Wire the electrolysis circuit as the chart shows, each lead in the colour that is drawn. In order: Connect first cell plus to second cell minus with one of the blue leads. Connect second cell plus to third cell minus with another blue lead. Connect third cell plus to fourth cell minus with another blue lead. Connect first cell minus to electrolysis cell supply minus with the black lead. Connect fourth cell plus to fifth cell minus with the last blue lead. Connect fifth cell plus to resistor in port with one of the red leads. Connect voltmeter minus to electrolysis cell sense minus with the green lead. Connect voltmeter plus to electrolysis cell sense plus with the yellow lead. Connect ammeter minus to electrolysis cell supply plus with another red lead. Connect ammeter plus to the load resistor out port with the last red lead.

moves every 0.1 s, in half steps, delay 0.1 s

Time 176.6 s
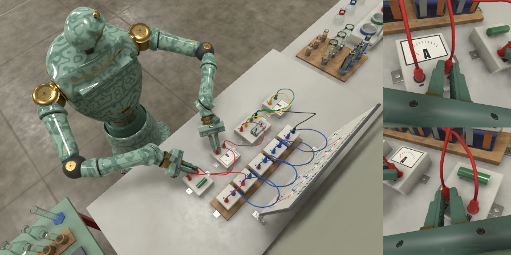C559 R476758349581558487485499401010e361718343 L502757370520558421403498474010e491716485

hold
hold
R498498501 L500498504
R486480504 L496478517
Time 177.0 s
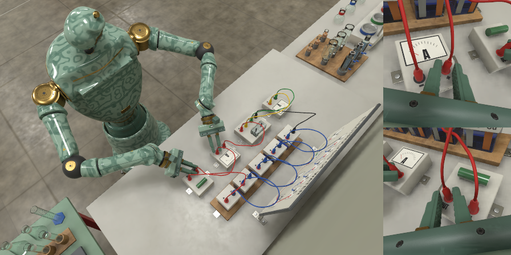C559 R476758349581557487485499401018e361719343 L501757370519558421403498475018e491716485

R471458506 L492458529
R461448513e471466476 L485450537
R458452519500500500519e469466477 L480454543500500500519
R447454533e464474480 L468456555
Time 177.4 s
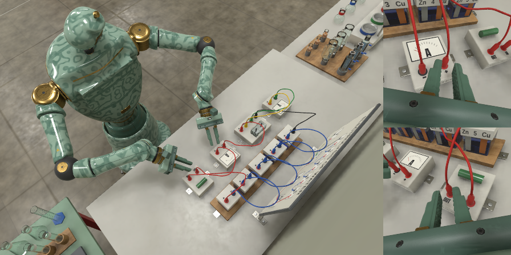C559 R470749350581557487485499401018e357714339 L499748376519558421403498475020e493713491

R435454547501500502530e459480483 L455456568500500500520
R427456557e460480485 L443456575
R428460559498500501514e466478486 L440462575500500500515
R440468551e475468487 L452472563
